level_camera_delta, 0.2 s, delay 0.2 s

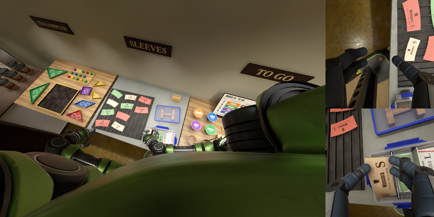R -83 827 180, 2 82 57, 96 14 -24, 33, tips 0 -25 145, 12 25 147, -12 25 147. L -474 737 119, -14 99 5, 41 1 91, 45, tips 0 32 145, 12 -31 146, -12 -30 147. Base. Camera 954, 0 91 41, 100 0 0

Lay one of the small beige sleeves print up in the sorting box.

R499545499501500500485t500504500i500496499m500496499 L500500500500500500501t500501500i500500500m500500500 B500500500
